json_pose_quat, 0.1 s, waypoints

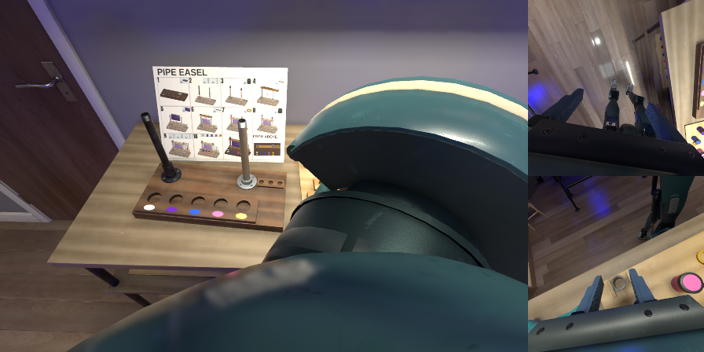R -181 -568 79, -18 59 -79, 95 30 0, 46. L 376 180 337, 0 0 -100, 0 -100 0, 110. Base. Head -56 48. Camera 73 -65 583, 37 -55 -74, -83 -56 0
{"right": {"position": [-0.181, -0.568, 0.079], "rotation": [0.263, -0.560, -0.761, -0.194], "gripper": 0.046}, "left": {"position": [0.376, 0.180, 0.337], "rotation": [0.000, 1.000, 0.001, 0.000], "gripper": 0.110}, "base": [0.000, 0.000, 0.000], "head": [-0.976, 0.840]}

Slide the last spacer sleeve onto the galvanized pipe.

{"right": {"position": [-0.181, -0.568, 0.074]}, "left": {"position": [0.376, 0.180, 0.336]}}
